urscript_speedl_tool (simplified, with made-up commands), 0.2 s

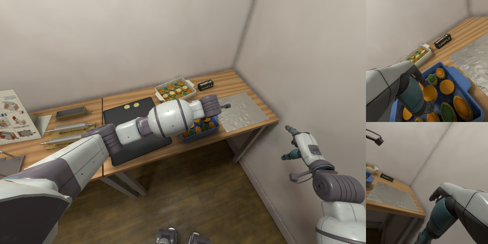R 479 583 316, 9 83 55, 14 -55 82, 86, tips 21 -14 152, 22 130 153, 9 54 93. L 88 656 518, 0 100 0, 37 0 -93, 28, tips 22 -24 153, 22 -91 154, 9 -54 84. Base. Head 9 53. Camera 1518, 0 80 60, 100 0 0

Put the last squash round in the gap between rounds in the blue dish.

right: speedl(in_tool([0.000, 0.000, 0.000, 0.00, 0.00, 0.00]), a=5)
right: rq_move(71)
right: set_thumb([0.000, 0.000, 0.000])
right: set_index([0.000, 0.000, 0.000])
right: set_middle([0.000, 0.000, 0.000])
left: speedl(in_tool([-0.002, -0.002, 0.085, 0.00, 0.00, 0.00]), a=5)
left: rq_move(227)
left: set_thumb([0.000, 0.000, 0.000])
left: set_index([0.000, 0.000, 0.000])
left: set_middle([0.000, 0.000, 0.000])
set_base([0.000, 0.000, 0.00])
set_head([0.00, 0.00])
